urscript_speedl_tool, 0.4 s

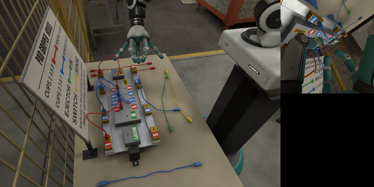R -1 460 648, 5 73 -68, 3 -68 -73, 37, tips 0 -27 147, 113 -37 129, 15 21 147, -16 21 147, -113 -37 129. Base. Camera 668, 1 73 69, 100 -1 0

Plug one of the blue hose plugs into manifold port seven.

speedl(in_tool([0.033, 0.020, 0.017, 0.18, 0.00, 0.23]), a=5)
rq_move(195)
set_thumb([0.000, 0.000, 0.000])
set_index([0.000, 0.000, 0.000])
set_middle([0.000, 0.000, 0.000])
set_ring([0.000, 0.000, 0.000])
set_little([0.000, 0.000, 0.000])
set_base([0.000, 0.000, 0.000])
